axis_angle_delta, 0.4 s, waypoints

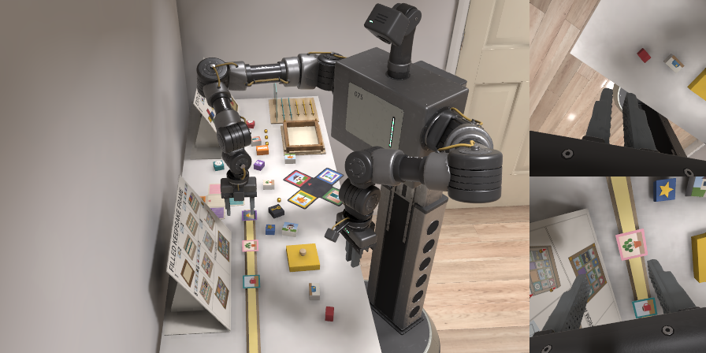R 469 -216 162, -1 -1 -100, -83 55 0, 64. L 440 261 312, 0 0 -100, -18 -98 0, 13. Base. Camera 1178 942 1321, -46 -65 -60, -81 59 -2

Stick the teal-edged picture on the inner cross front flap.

right position: 6.5 13.8 -0.9; rotation: 0.77 -0.53 0.35 0.2
left position: 0.0 0.0 0.0
base: 0.0 0.0 0.0
